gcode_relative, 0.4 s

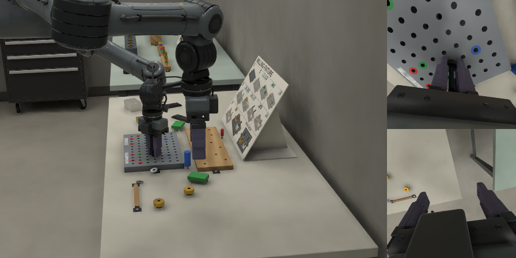R 401 -355 307, 0 0 -100, 0 -100 0, 94. L 279 252 37, 0 0 -100, 79 -61 0, 18. Base. Camera 349 -1533 793, 3 93 -35, 100 -4 -2

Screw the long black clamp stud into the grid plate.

T2 G91 G1 X0.0 Y0.0 Z0.0 A0.0 B0.0 C0.0 S29.6
